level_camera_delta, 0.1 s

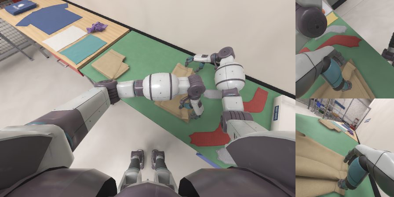R 377 655 632, -17 98 13, -80 -22 56, 70, tips 21 13 153, 30 103 155, 6 103 155. L 265 657 234, -21 97 14, -79 -25 56, 71, tips 22 -13 153, 30 -104 154, 6 -104 154. Base. Head 0 63. Camera 1513, 0 89 45, 100 0 0

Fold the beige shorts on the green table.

R498492495490500486501t500500500i500500500m500499500 L501494506489500485500t500500500i500500500m500500500
